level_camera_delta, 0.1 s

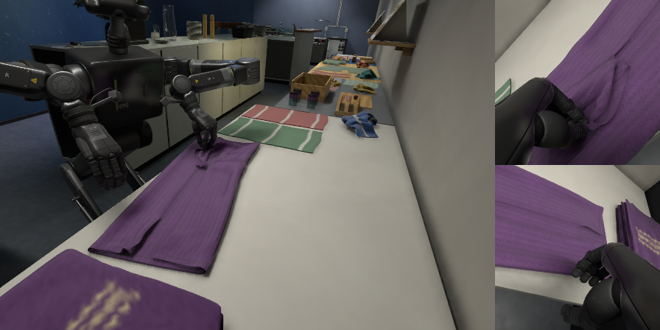R -319 367 594, -5 100 5, 80 7 -59, 41, tips 15 18 124, 21 75 125, 4 75 125, -12 76 121, -27 77 109. L -137 418 921, 2 100 -1, -88 2 48, 0, tips 14 -41 125, 22 -52 126, 3 -51 125, -13 -47 122, -27 -49 109. Base. Camera 1249, 3 47 88, 100 -5 0

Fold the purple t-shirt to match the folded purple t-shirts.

Rt500500500i500500500m500500500r499500501l500500500 L502489499499500500500t505463480i497523489m502510494r500500500l500500500 B500500500
